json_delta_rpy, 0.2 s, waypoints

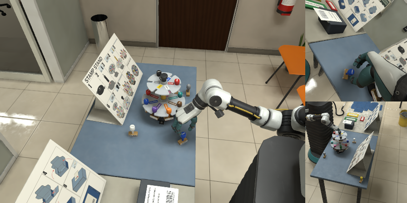R 401 -244 92, 1 0 -100, 77 64 0, 35, tips 15 22 124, 24 72 125, 6 72 126, -10 40 66, -22 39 60. Base. Camera 291 373 888, 27 -65 -71, -93 -37 -1

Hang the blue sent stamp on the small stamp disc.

{"arm": {"position": {"x": 1.2, "y": -0.5, "z": -0.2}, "grip": 0.37, "thumb": {"thumb_x": -0.1, "thumb_y": 0.0, "thumb_z": 0.0}, "index": {"index_x": 0.0, "index_y": 0.1, "index_z": 0.0}, "middle": {"middle_x": 0.0, "middle_y": 0.3, "middle_z": 0.2}, "ring": {"ring_x": -0.1, "ring_y": 0.5, "ring_z": -0.6}, "little": {"little_x": 0.2, "little_y": 0.0, "little_z": 0.0}}, "base": {"forward": 0.1, "left": -0.2, "turn_left": 0.0}}
